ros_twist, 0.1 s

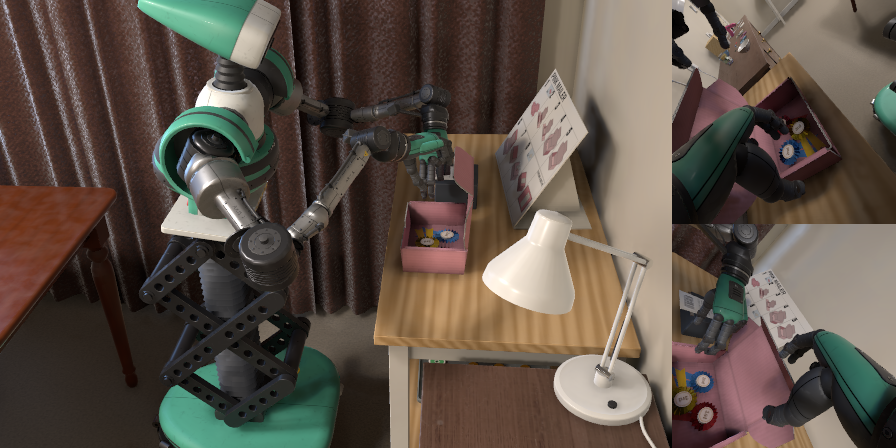R 498 -49 1043, 39 21 -90, 57 71 41, 68, tips 15 5 124, 24 88 126, 6 88 125, -10 40 66, -22 39 59. L 484 125 914, 3 -5 -100, 2 100 -5, 67, tips 15 -6 125, 24 -87 125, 6 -88 125, -10 -40 65, -22 -39 57. Base. Camera 517 -1490 1798, -14 84 -52, 99 13 -5

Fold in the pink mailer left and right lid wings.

right_twist: {linear: {x: 0.049, y: -0.020, z: 0.011}, angular: {x: 0.01, y: -0.28, z: 0.64}}
right_gripper: {position: 0.069}
right_thumb: {thumb_x: 0.000, thumb_y: 0.000, thumb_z: 0.000}
right_index: {index_x: 0.000, index_y: 0.000, index_z: 0.000}
right_middle: {middle_x: 0.000, middle_y: 0.000, middle_z: 0.000}
right_ring: {ring_x: 0.000, ring_y: 0.000, ring_z: 0.000}
right_little: {little_x: 0.000, little_y: 0.000, little_z: 0.000}
left_twist: {linear: {x: 0.039, y: -0.005, z: 0.109}, angular: {x: -0.43, y: -0.33, z: -0.43}}
left_gripper: {position: 0.068}
left_thumb: {thumb_x: 0.000, thumb_y: 0.000, thumb_z: 0.000}
left_index: {index_x: 0.000, index_y: 0.000, index_z: 0.000}
left_middle: {middle_x: 0.000, middle_y: 0.000, middle_z: 0.000}
left_ring: {ring_x: 0.000, ring_y: 0.000, ring_z: 0.000}
left_little: {little_x: 0.000, little_y: 0.000, little_z: 0.000}
cmd_vel: {linear: {x: 0.000, y: 0.000}, angular: {z: 0.00}}
